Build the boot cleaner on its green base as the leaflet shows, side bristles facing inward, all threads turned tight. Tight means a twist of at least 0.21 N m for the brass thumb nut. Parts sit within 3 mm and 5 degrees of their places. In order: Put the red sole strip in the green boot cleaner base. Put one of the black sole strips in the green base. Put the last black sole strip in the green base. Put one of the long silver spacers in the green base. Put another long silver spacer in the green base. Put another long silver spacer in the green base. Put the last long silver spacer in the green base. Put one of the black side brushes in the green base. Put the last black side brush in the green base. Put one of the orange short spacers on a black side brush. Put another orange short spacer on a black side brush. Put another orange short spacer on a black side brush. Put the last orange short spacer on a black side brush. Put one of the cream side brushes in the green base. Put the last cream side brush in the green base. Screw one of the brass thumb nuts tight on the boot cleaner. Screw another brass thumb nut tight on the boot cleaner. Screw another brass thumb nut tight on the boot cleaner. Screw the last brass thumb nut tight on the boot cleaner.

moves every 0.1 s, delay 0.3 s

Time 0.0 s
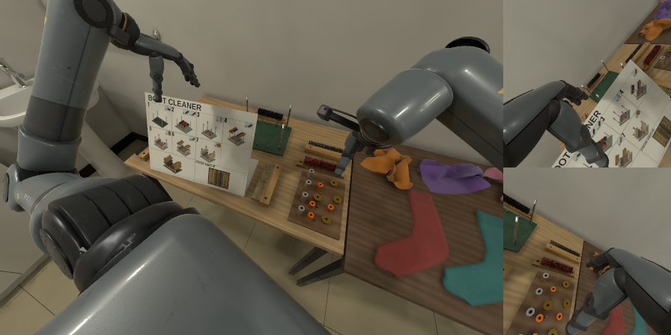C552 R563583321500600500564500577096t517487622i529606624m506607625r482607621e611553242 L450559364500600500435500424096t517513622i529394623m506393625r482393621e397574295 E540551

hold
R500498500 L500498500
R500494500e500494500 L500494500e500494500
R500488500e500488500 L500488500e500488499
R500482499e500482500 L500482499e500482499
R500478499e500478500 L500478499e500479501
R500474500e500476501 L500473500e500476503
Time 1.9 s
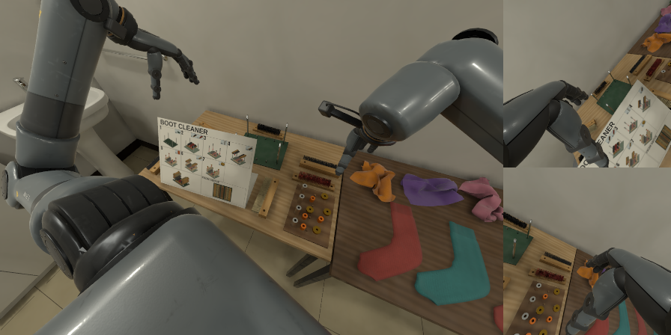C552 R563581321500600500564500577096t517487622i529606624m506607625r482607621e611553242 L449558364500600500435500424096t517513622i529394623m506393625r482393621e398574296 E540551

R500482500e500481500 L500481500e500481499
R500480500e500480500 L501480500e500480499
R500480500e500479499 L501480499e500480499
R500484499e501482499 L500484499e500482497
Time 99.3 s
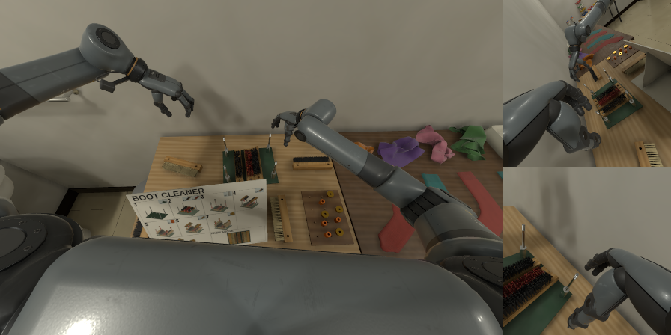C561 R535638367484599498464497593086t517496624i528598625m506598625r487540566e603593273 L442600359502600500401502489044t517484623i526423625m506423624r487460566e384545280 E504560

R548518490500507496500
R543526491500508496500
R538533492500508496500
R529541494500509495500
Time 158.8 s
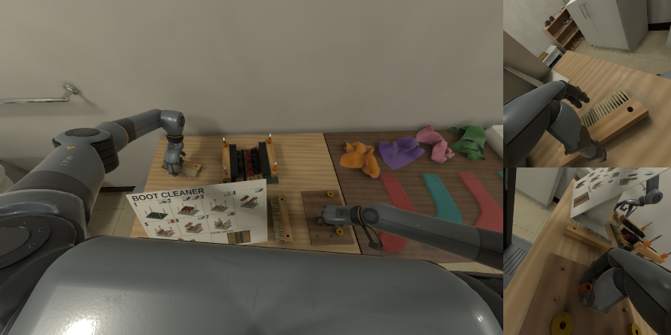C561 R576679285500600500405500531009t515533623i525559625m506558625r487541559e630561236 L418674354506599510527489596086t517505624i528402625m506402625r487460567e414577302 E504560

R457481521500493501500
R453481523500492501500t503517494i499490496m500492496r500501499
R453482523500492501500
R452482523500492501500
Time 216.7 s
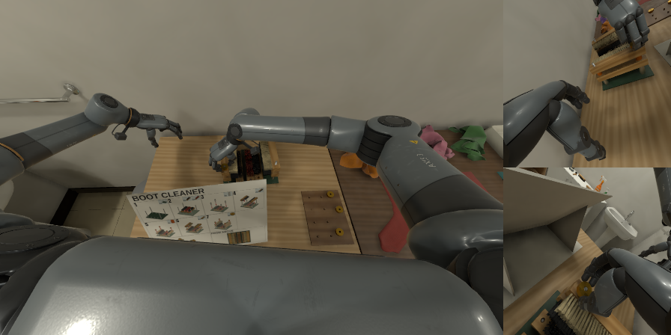C561 R476646333500600500405500468026t513526623i526569624m506569625r486543556e572571305 L417637361503600501415503448082t517502624i528404625m506404625r487459566e381561270 E504560

R549501486500509500500i501512500r500499505e548490481
R550508486500508500500i500505500r500499505e544492478
R549511486500507500500i500499500r500499504e540494475
R548514486499506500500r500499503e537495473
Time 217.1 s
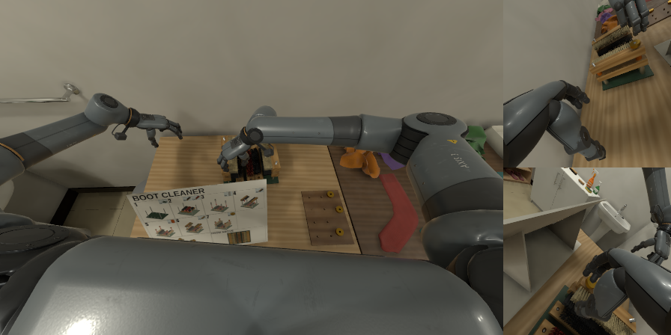C561 R489641329501600500402501480053t516513623i527584625m506582625r487542561e586566302 L417637361503600501415503448082t517502624i528404625m506404625r487459566e381561270 E504560

R549515487499506500500t500500501
R549515486500506499500
R549514486500506499500
R549515486500506500500
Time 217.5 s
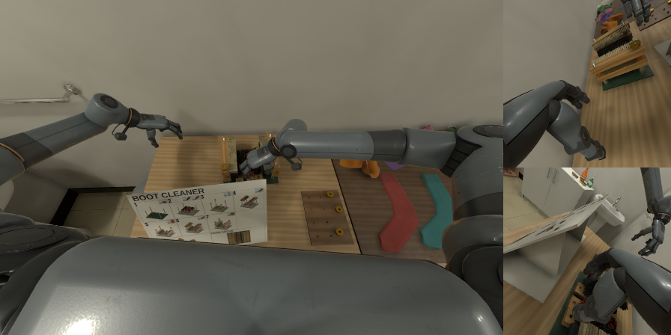C561 R510646323500600500400500490059t516509623i527585624m506585624r487540566e604563291 L417638361503600501415503448082t517502624i528404625m506404625r487459566e381561270 E504560

R548515487500507500500
R548515487500506499500e519487472
R548515486499506499500e516485474
R548514486499506500500
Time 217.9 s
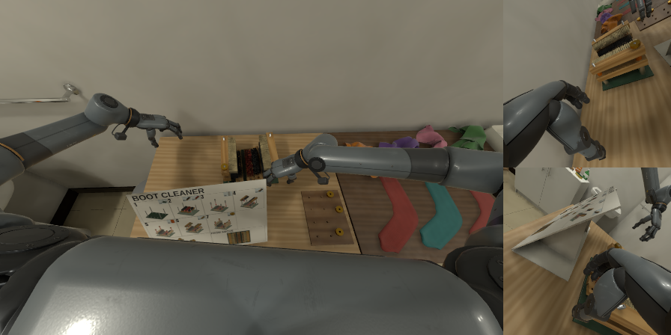C561 R531652317500600500400500500059t516509624i527585624m506585624r487540566e617561277 L417637361503600501415503448082t517502624i528404625m506404625r487459566e381561270 E504560

R549514487500506500500
R549515487500507500500
R549515486500507499500
R548515486500506499500
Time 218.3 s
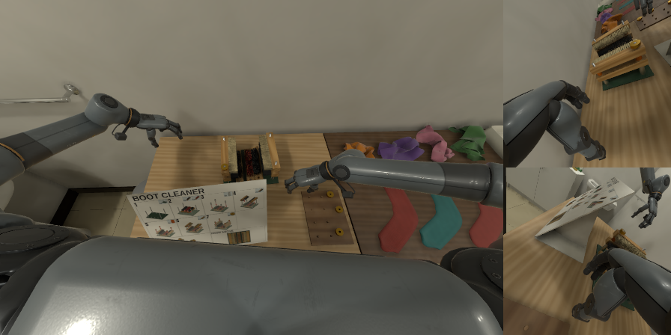C561 R552658311500600500400500509059t516509624i527585624m506585624r487540566e624555265 L417638361503600501415503448082t517502624i528404625m506404625r487459566e381561270 E504560

R548515487500506500500
R547516486500506500500
R546516487500507500500
R541516488499506500500e502501490
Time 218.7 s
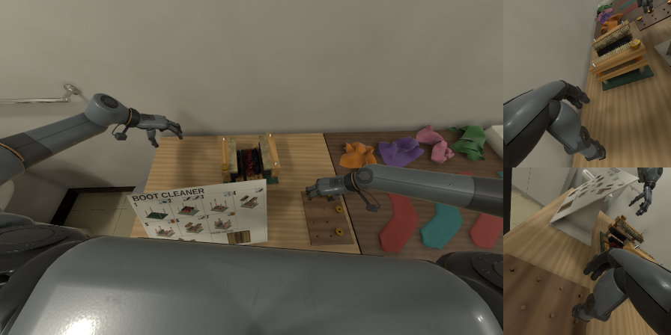C561 R573665306501600500402501519059t516509624i527585624m506585624r487540566e628552254 L417638361503600501415503448082t517502624i528404625m506404625r487459566e381561270 E504560

R534515490500505500500e501502494
R521513494500504499500
R511511497500503499500
hold
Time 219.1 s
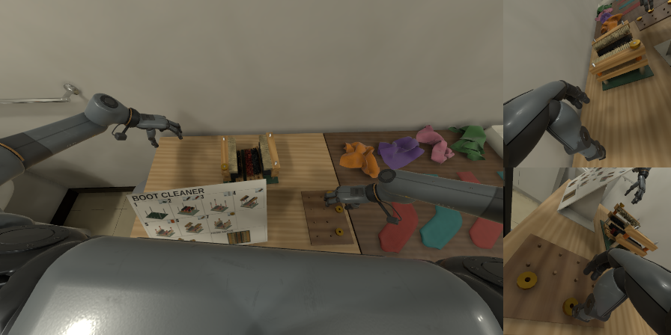C561 R591671301500600500404500528059t516509624i527585624m506585624r487540566e629552248 L417637361502600501415503448082t517502624i528404625m506404625r487459566e381561270 E504560

hold
hold
R500500500
R500501500t500501499i500497500m500497500
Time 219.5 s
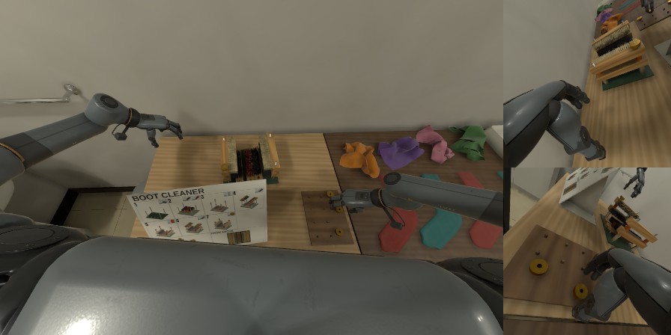C561 R596675299501600500405501532059t516509624i527585624m506585624r487540566e630554247 L417638361502600501415503448082t517502624i528404625m506404625r487459566e381561270 E504560

R500504501t500503499i499494500m500495500
R500507501500500501500t500504500m500495500
R500508501t500505500i500495500m500495500
R500509500499500501500t500505500i500495500m500495500
R499508500i500495500m500495500
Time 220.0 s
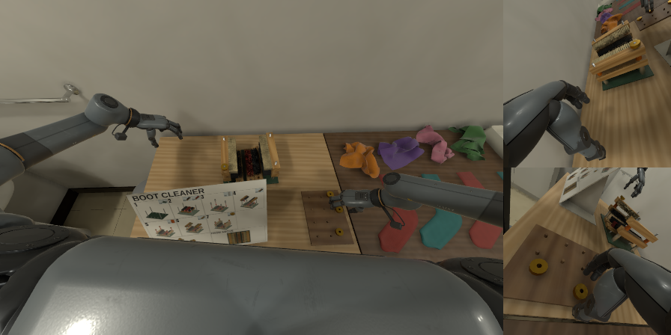C561 R596676299501600500405501531055t516510623i527582624m506583624r487540566e630554247 L417638361502600501415503448082t517502624i528404625m506404625r487459566e381561270 E504560

R500506500t500504500i500495500m500495500
R500503500t500504500i500496500m500495500
Rt500504500i500496500m500495500
Rt500504500i500496500m500495500
